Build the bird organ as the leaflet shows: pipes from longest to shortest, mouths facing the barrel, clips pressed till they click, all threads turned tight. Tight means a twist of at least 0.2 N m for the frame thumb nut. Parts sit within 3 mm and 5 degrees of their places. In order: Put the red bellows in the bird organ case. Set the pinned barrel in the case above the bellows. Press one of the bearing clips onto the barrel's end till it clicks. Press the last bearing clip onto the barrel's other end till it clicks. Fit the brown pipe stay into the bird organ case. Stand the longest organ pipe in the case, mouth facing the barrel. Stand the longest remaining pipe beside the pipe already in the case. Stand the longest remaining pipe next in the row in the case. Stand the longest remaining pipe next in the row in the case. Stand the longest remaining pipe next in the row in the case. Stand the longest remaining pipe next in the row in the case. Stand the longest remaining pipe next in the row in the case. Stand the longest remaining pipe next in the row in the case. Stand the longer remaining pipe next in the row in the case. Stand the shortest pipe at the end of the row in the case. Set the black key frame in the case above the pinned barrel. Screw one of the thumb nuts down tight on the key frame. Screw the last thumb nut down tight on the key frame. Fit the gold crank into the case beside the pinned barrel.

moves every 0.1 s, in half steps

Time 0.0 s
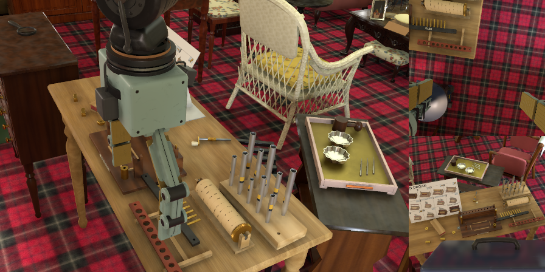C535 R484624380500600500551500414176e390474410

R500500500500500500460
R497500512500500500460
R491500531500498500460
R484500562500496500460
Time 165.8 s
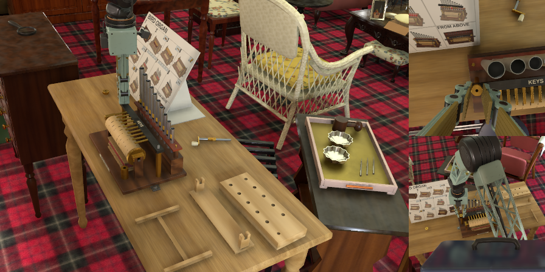C535 R445680560500600499519499402024e396500512

R500500500500588500500
R500500500500588500500
R500500500498586499500
R501500498500586500500
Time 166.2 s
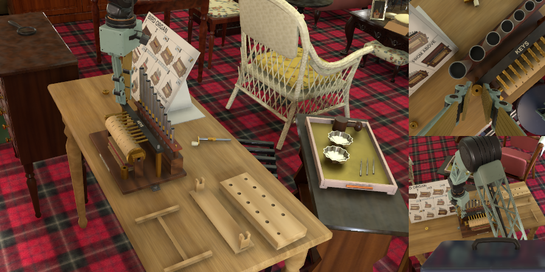C535 R445680560499600499458499409024e396500512

R501500498500586500500
R501500498500586500500
R500500500498586499500
R500500500498586499500
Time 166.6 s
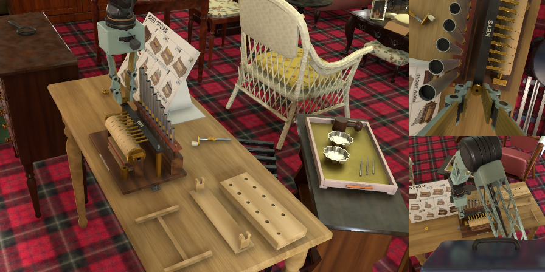C535 R445680560500600500413499451024e396500512

R500500500500586500500
R501500498500588500500
R501500498500588500500
R500500500498586499500
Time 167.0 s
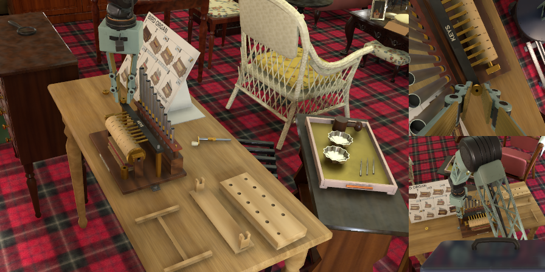C535 R445680560500600500401500513024e397500512

R500500500500584500500
R500500500500580500510
R501500498500552500507
R500500500500520500500
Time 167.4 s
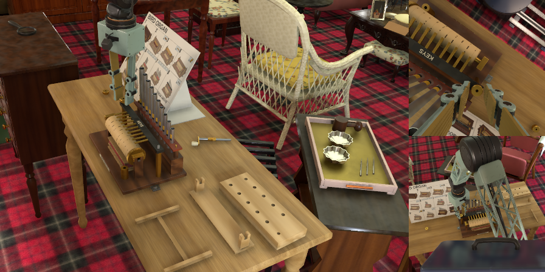C535 R445680560499600500417499556034e397500512

hold
R500500500500496500500
R500500500500470500500
R500500500500438500500
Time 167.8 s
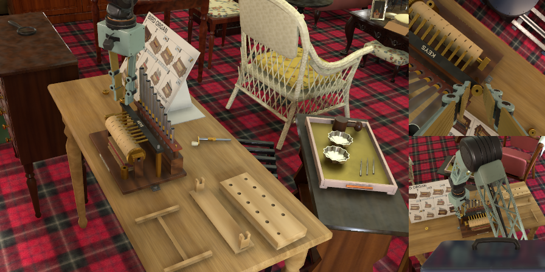C535 R445680560499600500410499544031e397500512

R500500500500418500500
R500500500500414500500
R500500500500414500500
R500500500500414500500
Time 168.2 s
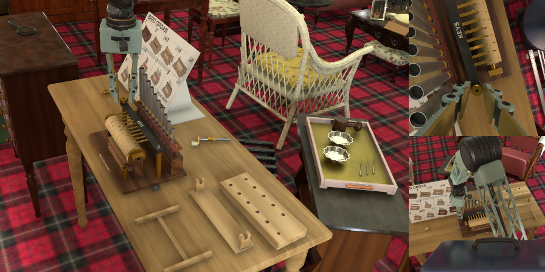C535 R445680560499600500401499483031e397500512

R500500500500414500500
R500500500500414500500
R500500500500414500500
R500500500500414500500
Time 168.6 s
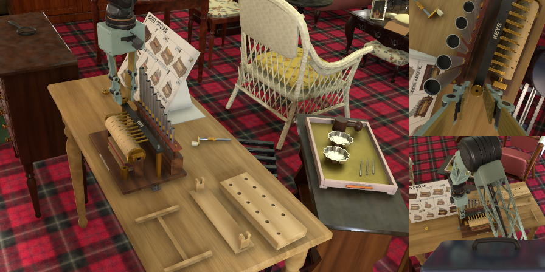C535 R445680560500600500430499429031e396500512

R500500500500414500500
R500500500500414500500
R500500500500414500500
R500500500500414500500
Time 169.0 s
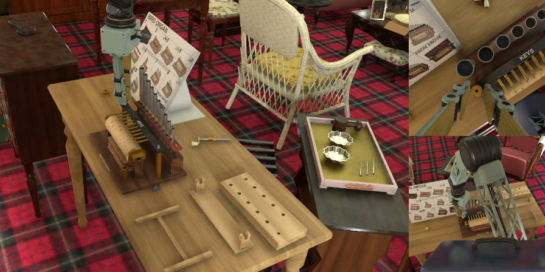C535 R445680560500600500485500401031e396500512

R500500500500414500500
R500500500500414500500
R500500500500414500500
R500500500500414500500
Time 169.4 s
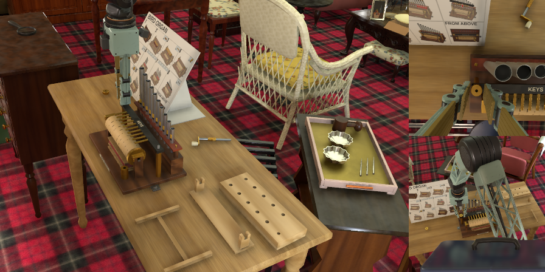C535 R445680560500600500546500411031e396500512

R500500500500414500500
R500500500500416500500
R500500500498418499500
R500500500498418499500
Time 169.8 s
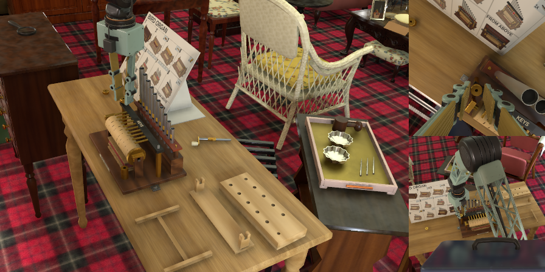C535 R445680560501600499589499454031e396500512

R500500500500416500500
R500500500499418502500
R500500500499416502500
R500500500500416500500
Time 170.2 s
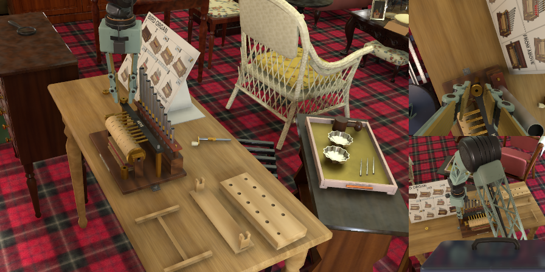C535 R445681560500600499599500513031e396500512

R500500500500416500500
R500500500500418500500
R500500500500418500500
R500500500500418500500
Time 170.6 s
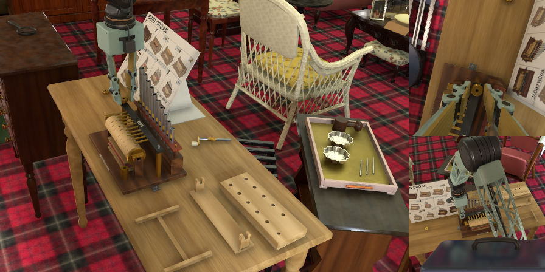C535 R445680560501600500575500567031e396500512

R500500500500416500500
R500502500500416500500
R500500500500418500500
R500498500500418500500
